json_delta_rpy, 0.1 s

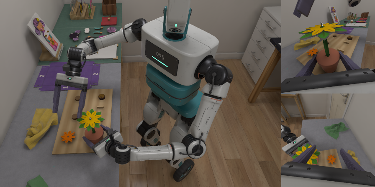R 578 -130 226, 56 39 -73, 57 -82 -1, 106. L 508 -67 66, 2 -91 -42, -100 -3 0, 91. Base. Camera 718 528 966, -45 -52 -72, -76 65 0

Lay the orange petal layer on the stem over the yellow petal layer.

{"right": {"position": {"x": 13.0, "y": -12.4, "z": -6.5}, "rotation": {"roll": 0.3, "pitch": -0.2, "yaw": 1.2}, "grip": 0.81}, "left": {"grip": 0.67}}
